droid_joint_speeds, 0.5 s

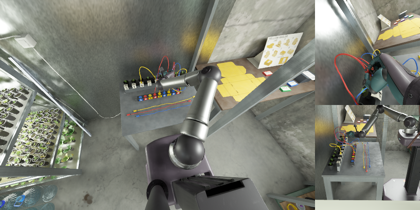R joints 35 76 50 92 26 -76 21, 731 -110 202, 93 0 -38, 2 -100 4, 1, tips 18 35 106, 18 58 107, 7 45 63, -10 43 56, -22 42 51. Torso joints 743. Base. Head -12 58. Camera 10 138 854, 52 -11 -85, -21 -98 0

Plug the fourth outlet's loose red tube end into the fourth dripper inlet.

[-0.18, 0.27, -0.08, -0.33, -0.07, -0.03, 0.15, 1.00, 0.003, 0.014, -0.008, 0.004, -0.012, -0.010, 0.000, 0.002, -0.002, 0.000, 0.000, 0.000, -0.001, 0.000, -0.002, 0.000, 0.000, 0.000, 0.000, 0.00, 0.00]
